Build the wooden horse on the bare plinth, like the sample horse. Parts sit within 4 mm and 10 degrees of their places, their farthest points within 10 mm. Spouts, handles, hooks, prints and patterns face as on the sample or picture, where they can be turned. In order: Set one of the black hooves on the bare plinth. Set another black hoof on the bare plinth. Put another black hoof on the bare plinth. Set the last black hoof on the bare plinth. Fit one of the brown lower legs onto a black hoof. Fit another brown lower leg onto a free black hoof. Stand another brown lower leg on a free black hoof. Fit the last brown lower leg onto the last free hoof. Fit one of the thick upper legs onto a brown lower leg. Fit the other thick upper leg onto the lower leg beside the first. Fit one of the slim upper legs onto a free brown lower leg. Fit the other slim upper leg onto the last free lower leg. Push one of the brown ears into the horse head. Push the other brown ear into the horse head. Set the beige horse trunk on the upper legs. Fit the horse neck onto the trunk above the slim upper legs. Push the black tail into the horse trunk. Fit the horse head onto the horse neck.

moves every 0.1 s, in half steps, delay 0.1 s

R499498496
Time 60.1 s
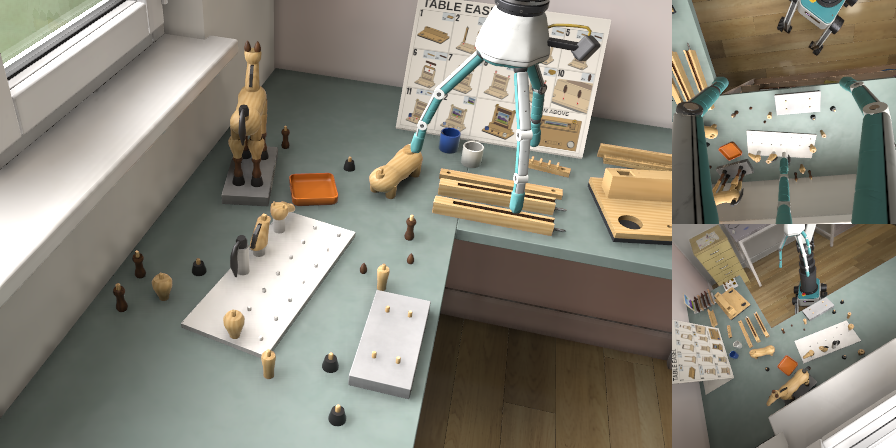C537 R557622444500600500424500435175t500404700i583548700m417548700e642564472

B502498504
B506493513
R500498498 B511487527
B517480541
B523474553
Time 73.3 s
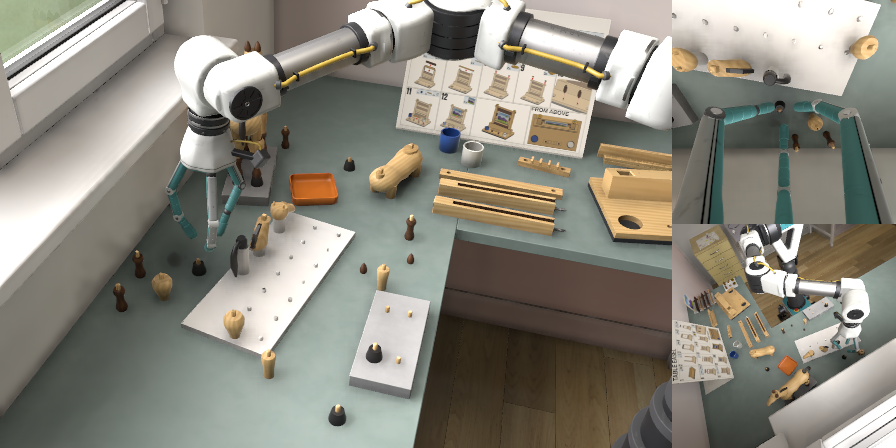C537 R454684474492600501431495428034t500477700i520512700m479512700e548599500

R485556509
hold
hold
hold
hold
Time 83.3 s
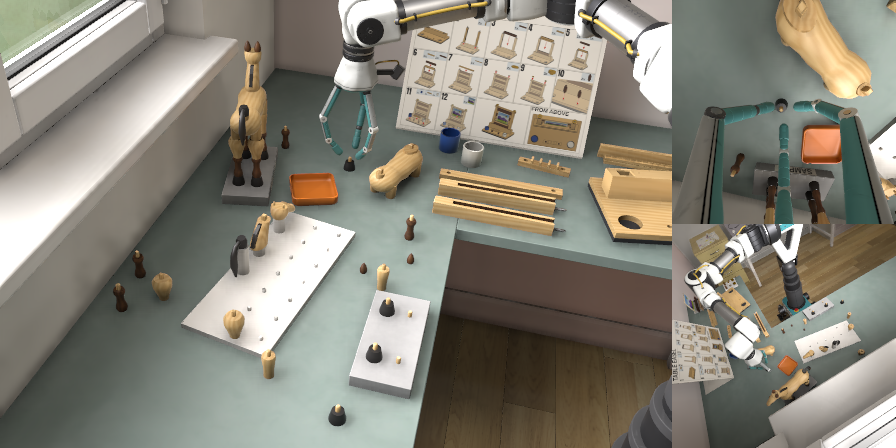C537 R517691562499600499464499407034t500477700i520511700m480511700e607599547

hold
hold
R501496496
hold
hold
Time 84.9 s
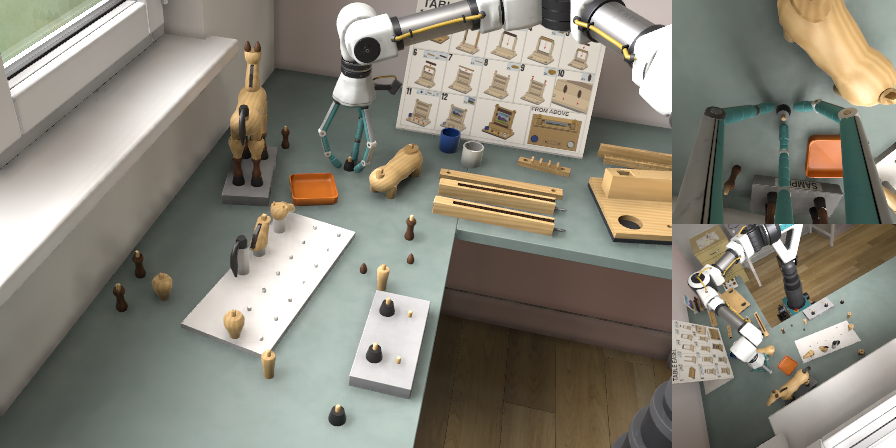C537 R517699562500600500463500407034t500477700i520511700m480511700e605601547

hold
hold
hold
R502498500
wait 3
Rt500503500i497499500m503499500
Rt500509500i492496500m508496500
Rt500503499i496498499m504498499
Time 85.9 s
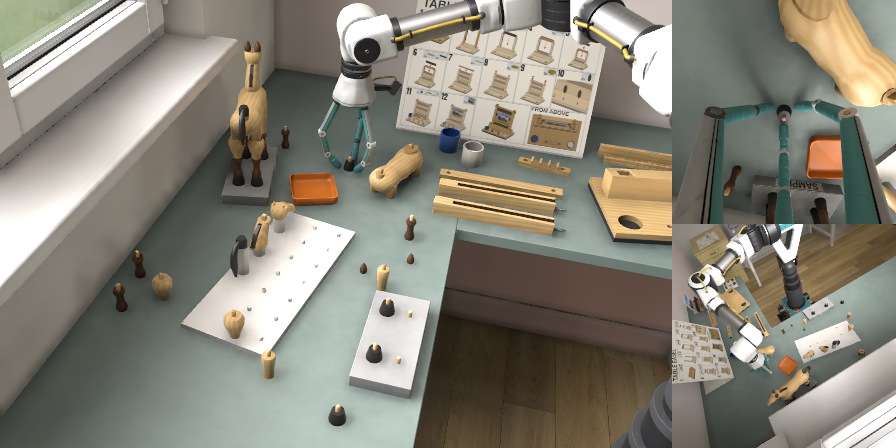C537 R517699563500600500463500407031t500478700i519511700m481511700e605602547

Rt500508498i490494497m510494497
Rt500503500i497498500m502498500
Rt500503499i497498499m503498499
Rt500507498i491494497m510494497
Rt500513495i483490493m517490493
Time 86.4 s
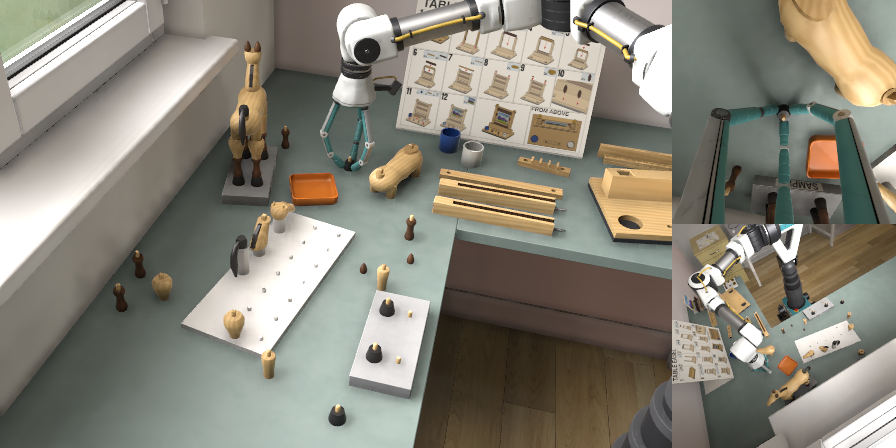C537 R517699563500600500463500407018t500484699i513508699m487508699e605602547

Ri483490493m517490493
Rt500513495
hold
Rt500512496
hold
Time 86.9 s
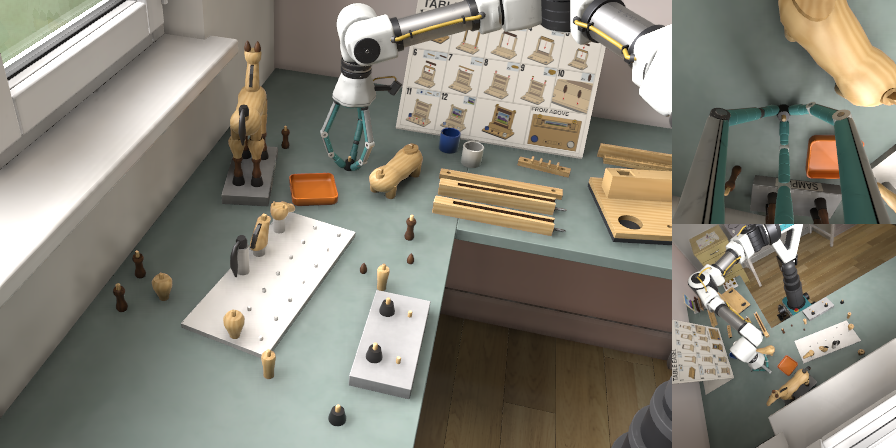C537 R517699563500600500463500407015t500486698i512507698m489507698e605602547

hold
R504468489500496500500
R507438474500490500500
R512418445498484502500e524472506
R520420415498480500500
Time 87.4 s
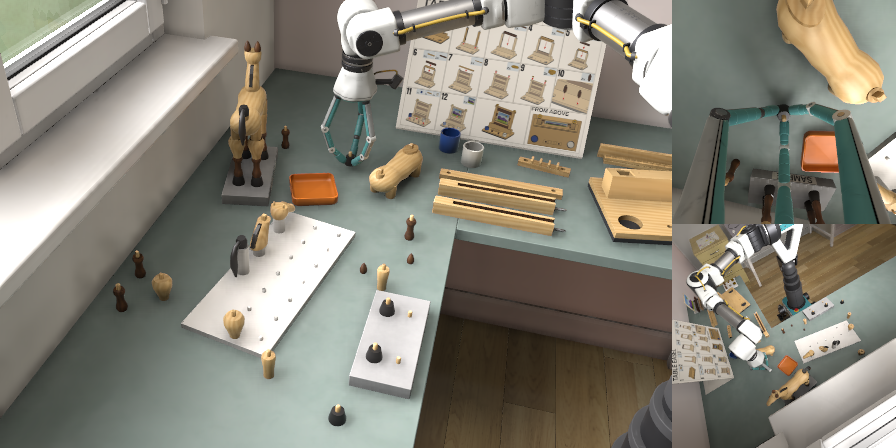C537 R517692559499600500468500405015t500486698i512507698m489507698e608599548

R524436391498478500500
R525448379498476500500
R526460375498476500500
R526466371498476500500
R526474371498476498500e502488500
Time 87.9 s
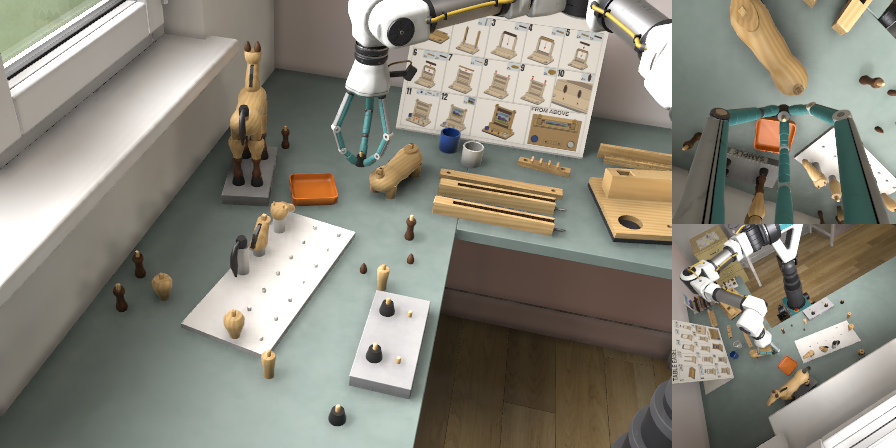C537 R522681534498600499485499401015t500486698i512507698m489507698e614596549

R525480369498476498500e491490498
R525484369498476498500e487486496
R527488368496478501500e483494495
R527490368496478501500e478490494
R527492368496476501500
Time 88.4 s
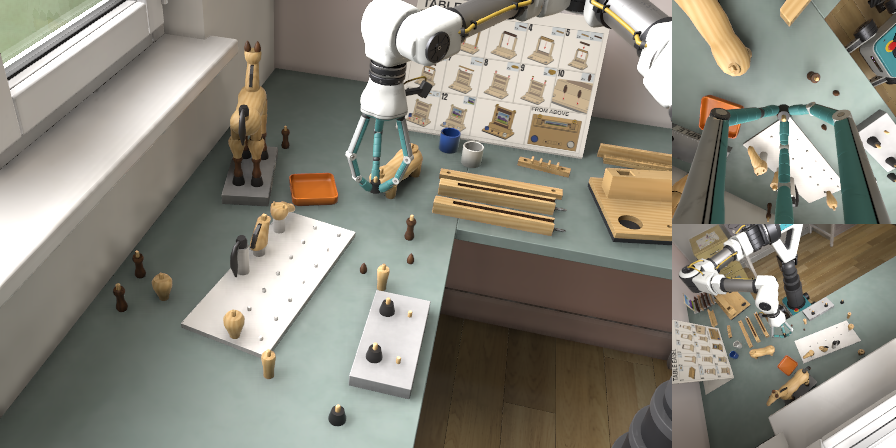C537 R528678506499600498502498400015t500486698i512507698m489507698e611593548

R527496368498476500500
R525500369498476500500
R527504368498476500500e446492482
R527508368496476501500e438488475
R525512369496476501500
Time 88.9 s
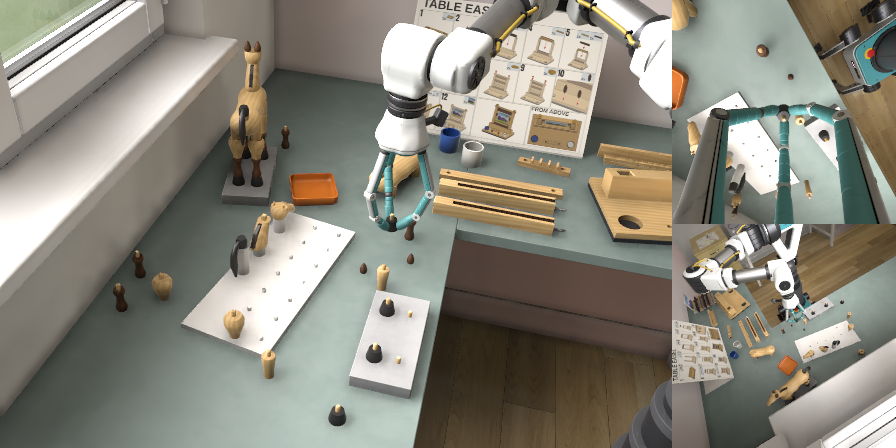C537 R533678478499600496520497402015t500486698i512507698m489507698e599591544

R526516371496478501500
R526524373498478500500
R525534379498478500500
R520546402498480502500
R513552432496484503500e454528472
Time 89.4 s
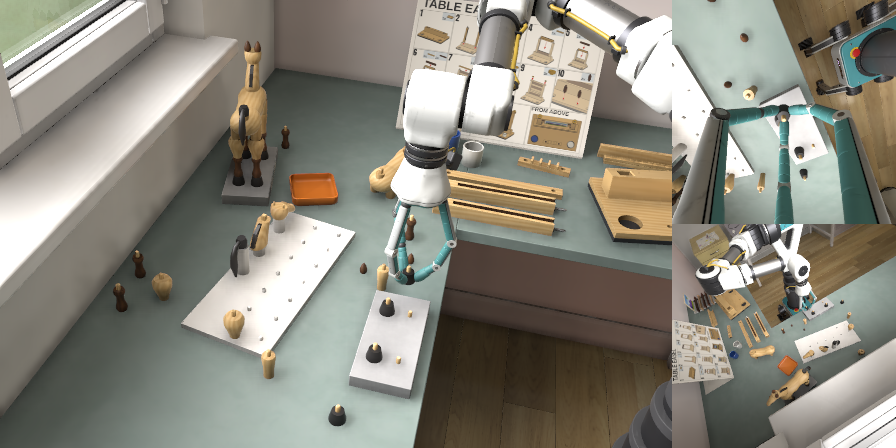C537 R538684452499600495536496407015t500486698i512507698m488507698e581592534

R510538466
R505518485498496500500
hold
hold
hold
hold
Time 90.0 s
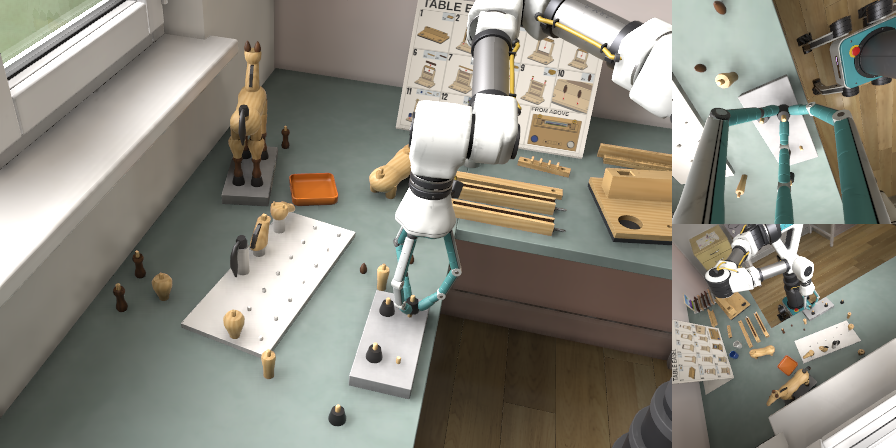C537 R539690447499600494540495408015t500486698i512507698m489507698e577595532

R500502500
R500506502498500500500t500511497m516489493
R500510502
R502512500
R502514498
R501516496
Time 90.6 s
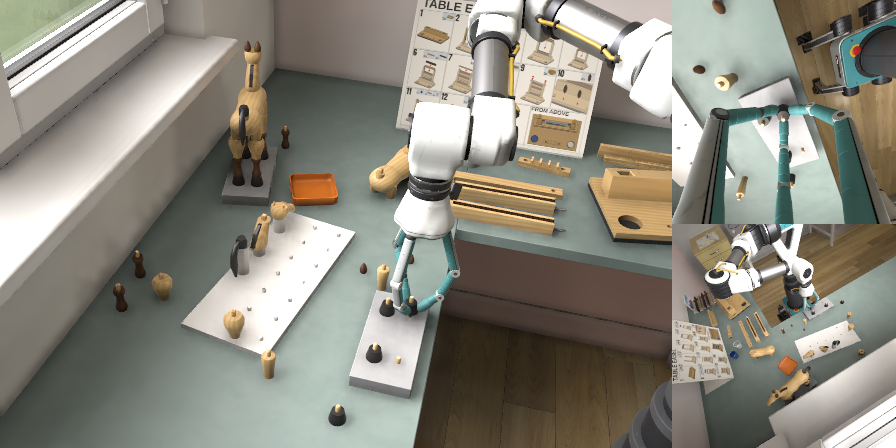C537 R539692448499600493540494408015t500485698i511507698m488507698e578596533

R502516498
R502520498
R500520498
R500518498
R500514500
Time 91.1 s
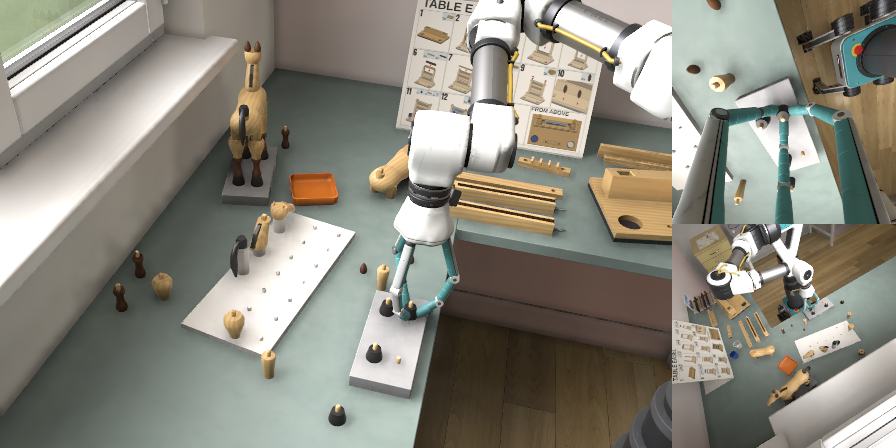C537 R539694448498600493540494409015t500485698i511507698m489506698e577598533

R502512500
Ri484489493m516491493
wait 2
R504502499
R506496499
R506494499
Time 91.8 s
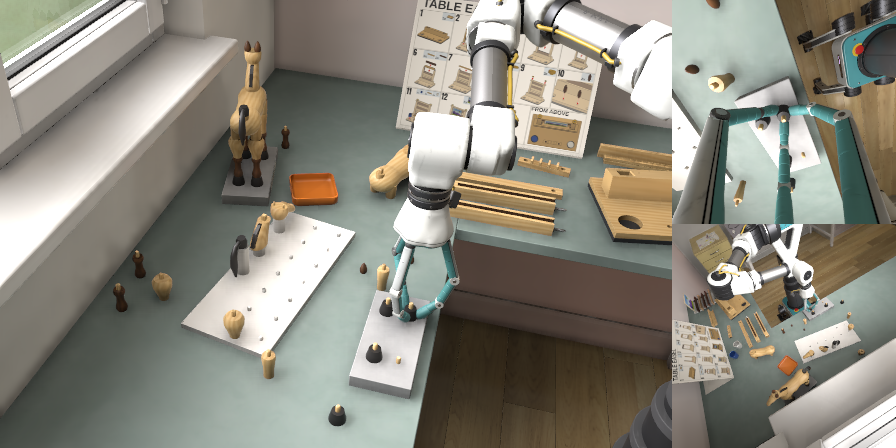C537 R539694448498600493540494408015t500485698i511507698m489507698e578598533

hold
Ri485489494
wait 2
Rt500506498i493495497m508495497
R504490499t500501500i500500499m500500501
R504470499t500499500i501501500m499501500
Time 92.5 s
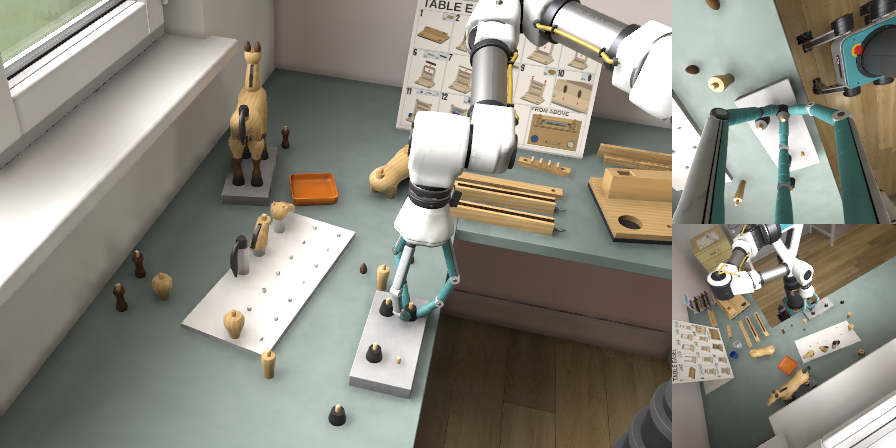C537 R539694448498600493540494408017t500484699i512507698m487507698e578598533

R501446496t500498500i501501500m499501500
R489436476502500500500t500498500i502501500m499501499
R474442452t500495500i506503500m495503500e458460461
R454458423504500499500t500495501i506503501m495503501e426464433
R442474401504500499500i506503501m495503501e410474414
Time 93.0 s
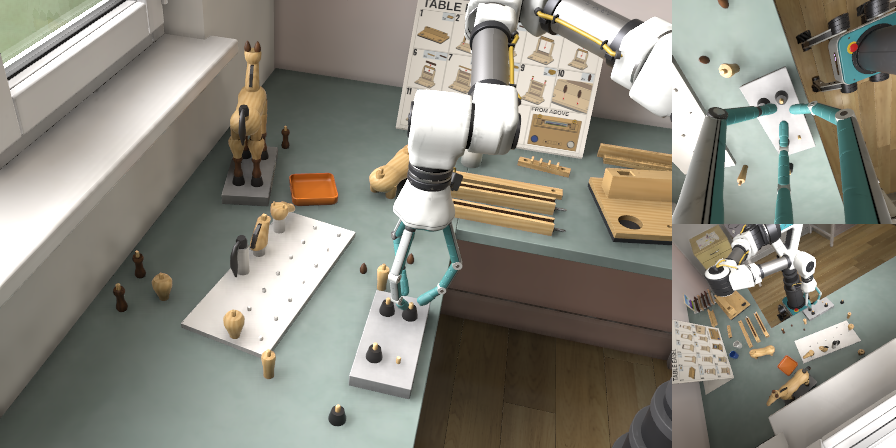C537 R536683442499600494540495408027t500479699i517510698m483510698e572590528

R435486388504500499500i503502501
R433496385504500499500t500499500i502501501
R433504387504500499500
R433510389504500501500e426508390
R436520390504500501500e433512389
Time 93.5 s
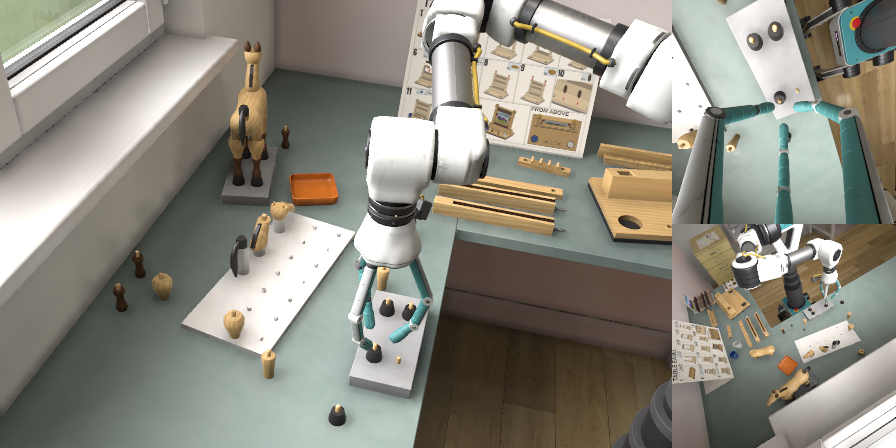C537 R521683418500600498540498408033t500477699i520512700m480511699e552589504

R439530396504500501500
R453542417
R467546443
R484534471500500502500
hold
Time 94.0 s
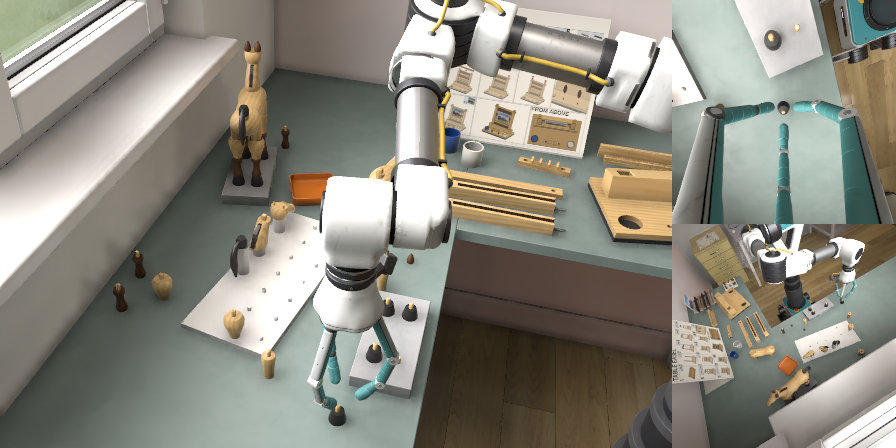C537 R511691402500600500540500408033t500477699i520512700m480511699e543595485

R501504496
hold
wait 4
R500500498
hold
hold
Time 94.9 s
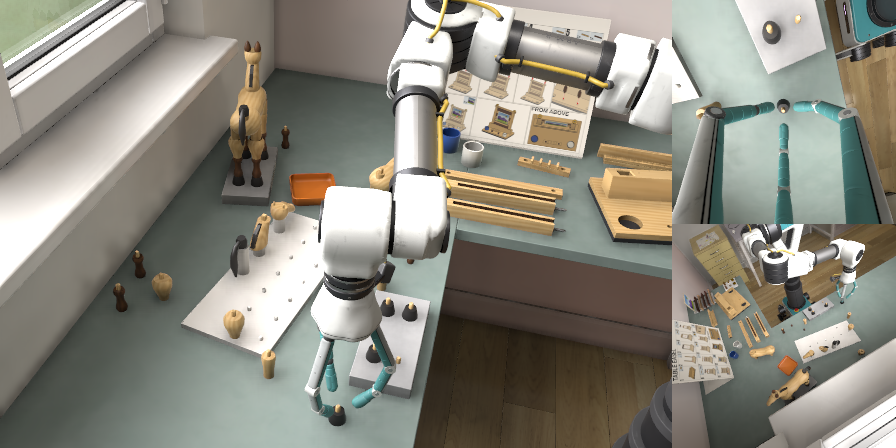C537 R511692402500600500540500408033t500477699i520512700m480511699e543595485

hold
R502516500
R502534500
R502542500
R502536498
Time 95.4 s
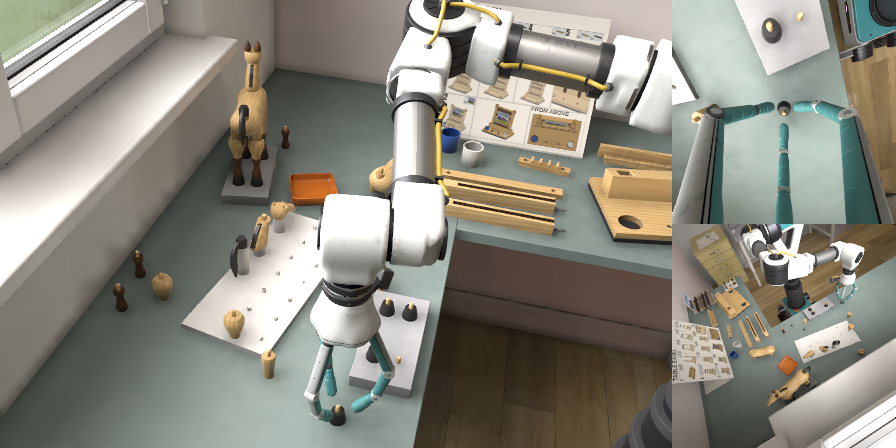C537 R511696402500600500540500408033t500477699i520512700m480511699e542598485

R502520498
hold
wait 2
Rt500505500i495497500m504498500
Rt500510500m508495500
Rt500505500m504498500
